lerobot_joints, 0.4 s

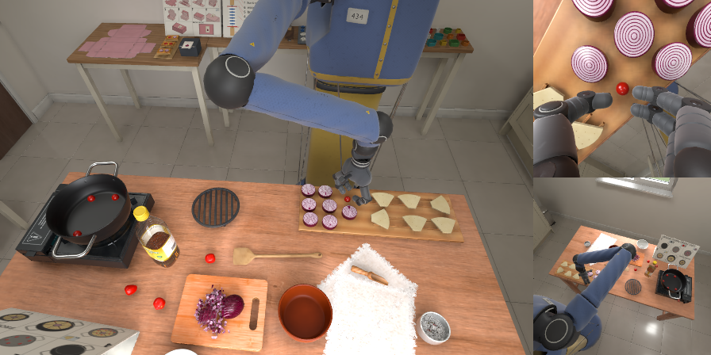R joints 87 15 -119 122 -66 -18 -29, 495 14 35, 1 0 -100, -73 -68 0, 28, tips 0 -26 159, 15 24 160, -15 24 160. Torso joints 908. Base. Camera 1222 -150 970, -63 -13 -77, -17 98 -3
{"j1.pos": 87.5, "j2.pos": 15.0, "j3.pos": -118.9, "j4.pos": 121.5, "j5.pos": -65.9, "j6.pos": -17.6, "j7.pos": -29.3, "grip.pos": 18, "thumb_x.pos": 0.0, "thumb_y.pos": -26.0, "thumb_z.pos": 159.0, "index_x.pos": 15.2, "index_y.pos": 24.1, "index_z.pos": 160.0, "middle_x.pos": -15.2, "middle_y.pos": 24.3, "middle_z.pos": 160.4, "t1.pos": 908.2, "forward.pos": 0.0, "left.pos": 0.0, "turn_left.pos": 0.0}

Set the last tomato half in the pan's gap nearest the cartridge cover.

{"j1.pos": 86.3, "j2.pos": 14.3, "j3.pos": -120.3, "j4.pos": 120.0, "j5.pos": -64.8, "j6.pos": -19.1, "j7.pos": -30.4, "grip.pos": 18, "thumb_x.pos": 0.0, "thumb_y.pos": -26.2, "thumb_z.pos": 159.0, "index_x.pos": 15.2, "index_y.pos": 24.7, "index_z.pos": 160.8, "middle_x.pos": -15.2, "middle_y.pos": 24.4, "middle_z.pos": 160.3, "t1.pos": 908.3, "forward.pos": 0.0, "left.pos": 0.0, "turn_left.pos": 0.0}
